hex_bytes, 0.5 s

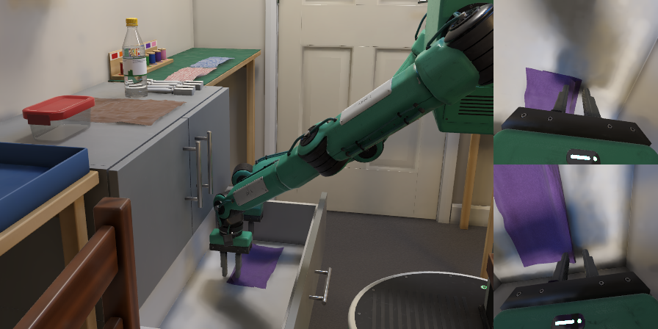R -9 788 1602, 0 100 0, -98 0 22, 27. L -46 794 1405, 0 100 -1, -97 0 22, 27. Base. Camera 1127, 0 32 95, 100 0 0

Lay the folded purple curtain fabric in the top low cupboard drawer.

8088057F6800800800C0C8028017F1800800800C0A800800800
